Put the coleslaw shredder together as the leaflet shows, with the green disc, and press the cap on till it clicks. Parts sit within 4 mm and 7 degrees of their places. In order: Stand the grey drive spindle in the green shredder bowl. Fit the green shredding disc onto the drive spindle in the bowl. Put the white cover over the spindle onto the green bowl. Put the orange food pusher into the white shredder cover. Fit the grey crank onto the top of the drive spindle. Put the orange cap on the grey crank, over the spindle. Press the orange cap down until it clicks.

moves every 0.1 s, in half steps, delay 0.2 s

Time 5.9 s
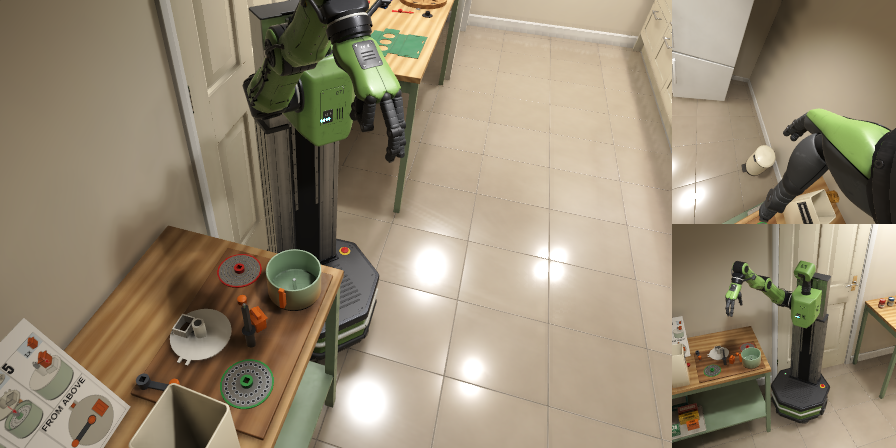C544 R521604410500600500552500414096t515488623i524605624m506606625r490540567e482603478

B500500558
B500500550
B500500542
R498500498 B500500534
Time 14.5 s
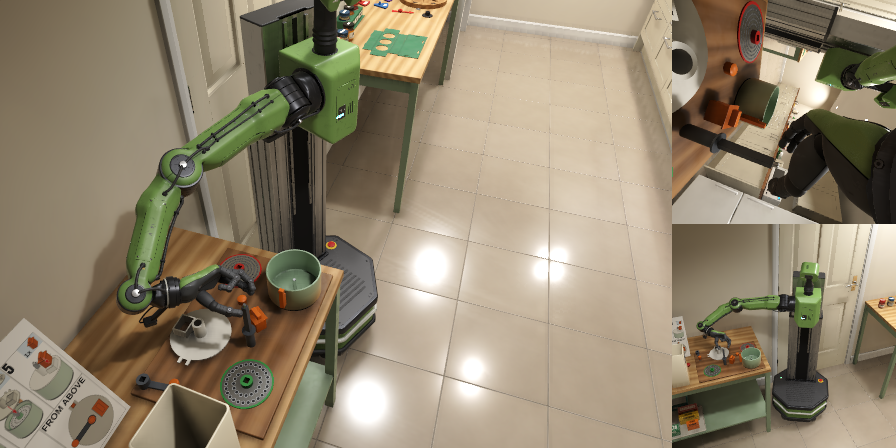C544 R453718412591533475527498596046t515516624i524577626m506577625r490540566e415670463

Rt500504500i500494500m500495500
Rt500504500i500494500m500495500
Rt500504500i500494500m500495500
Rt500504500i500494500m500495500
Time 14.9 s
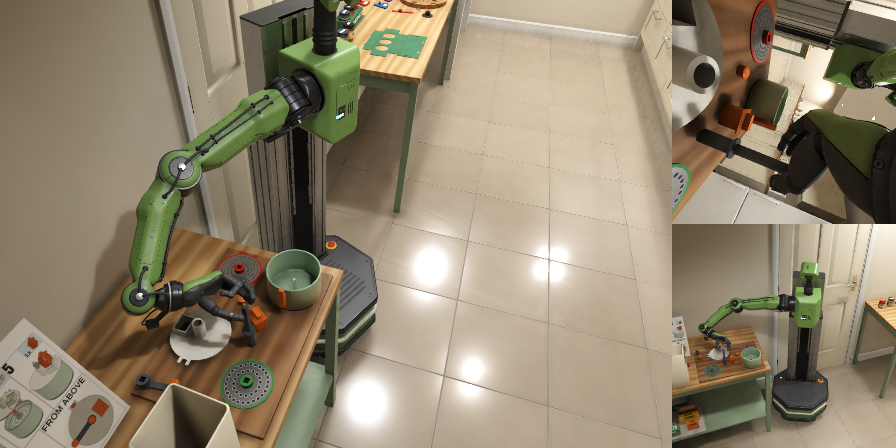C544 R453723412590534471530500595035t515521624i524571626m506572625r490540566e414671464

Rt500504500i500494500m500495500
Rt500505500i500494500m500495500
Rt500505500i500494500m500495500
Rt500505500i500494500m500495500
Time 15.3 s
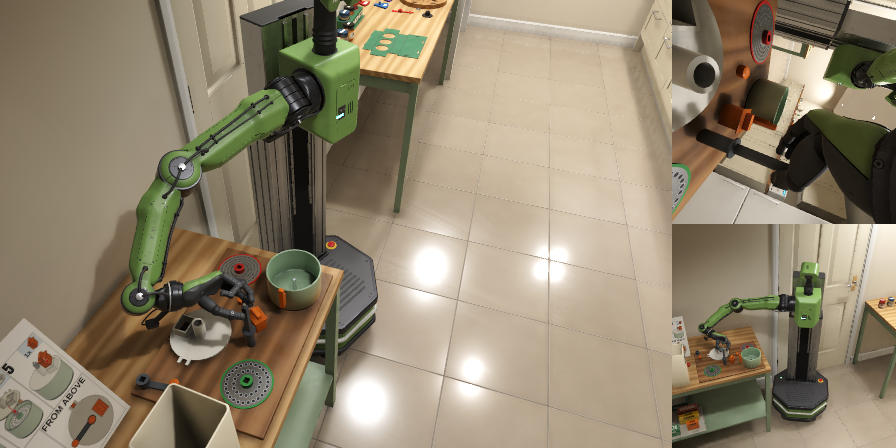C544 R453723412590534471530500595024t515525625i524564626m506566625r490540566e414671464

Rt499505500i500494500m500495500
Rt499505500i500494500m500495500
Rt500505500i500494500m500495500
Rt500500499i500499499m500495500
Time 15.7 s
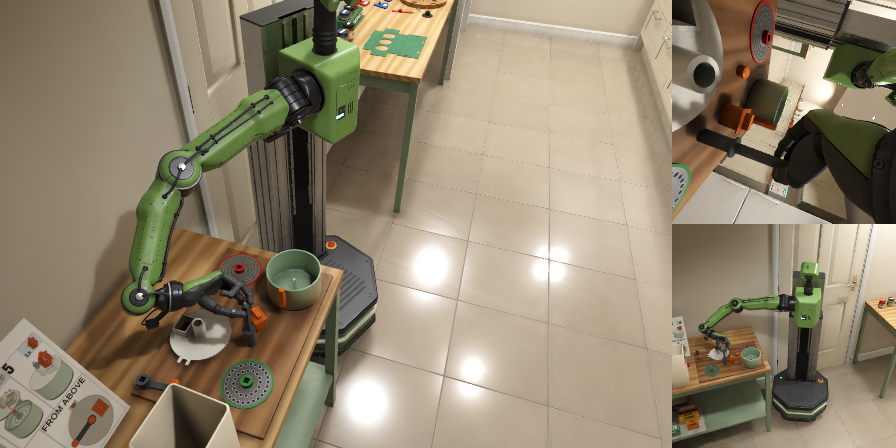C544 R453723412590534471530500595012t515531625i524556626m506559625r490540566e414671464

Rm500495500
Rt500508498i499494498m500499499
Rt501514497i499492498m500499498r500501498
Rt501516496i498491498m500498497r500500497
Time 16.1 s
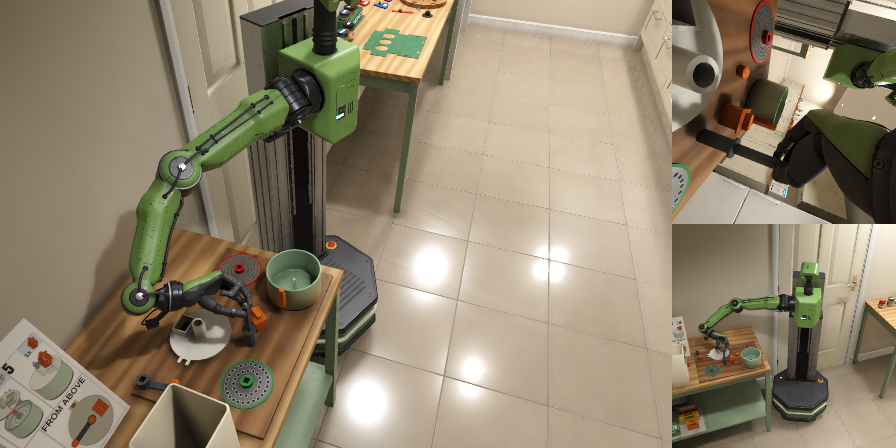C544 R453723412590534471530500595010t515530625i524555626m506554626r490540566e414671464

Rt501514496m500496497r500500497
Rr500500497
Rr500500497
hold
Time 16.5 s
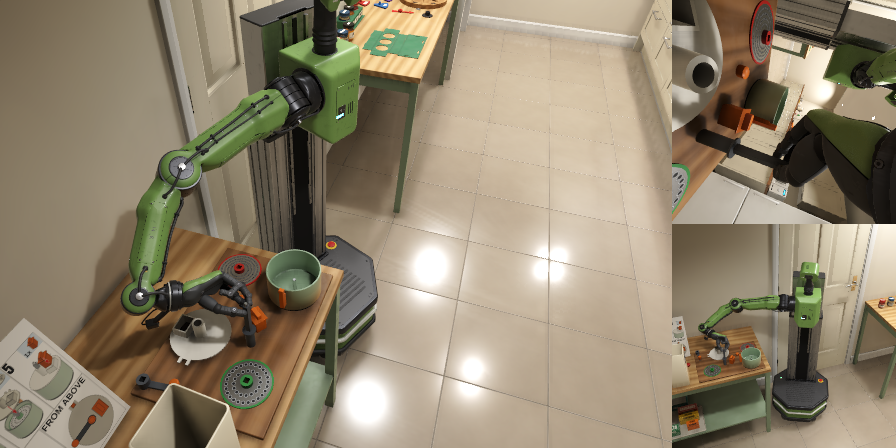C544 R453723412590534471530500595007t515532625i525554627m506555625r490540563e414671464

Rm500496499r500500497
hold
R502500500
Rr500501498
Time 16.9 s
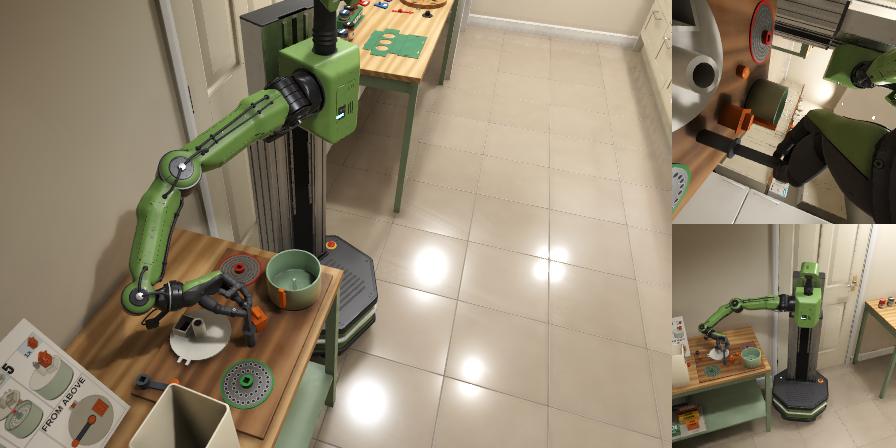C544 R453723412590534471530500595007t515532625i525554627m507555625r490540559e414671464

hold
hold
R500498500r500501499
R500490500e500490500
R502478500e500478500
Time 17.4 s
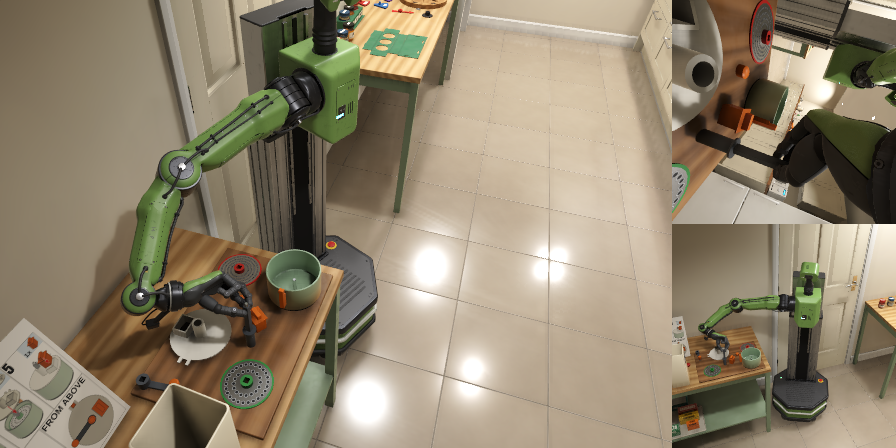C544 R453723412590534471530500595007t515532625i525554627m507555625r490541557e414671464

R502468502e500466500
R500458502e500460500
R500450502e500456500
R500442500e502452498
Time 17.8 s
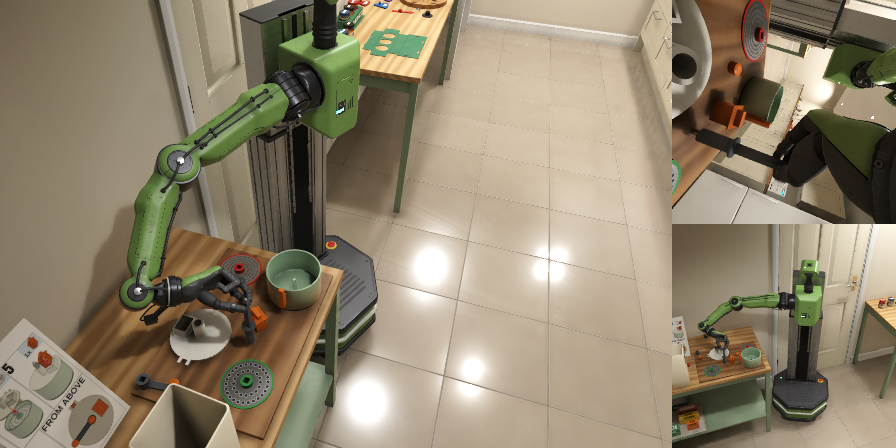C544 R453717412590534472530500595007t515532625i525554627m507555625r490542556e414667463

R500446502e502454498
R501452504e500456500
R501454504e500456500
R500454502e500456500
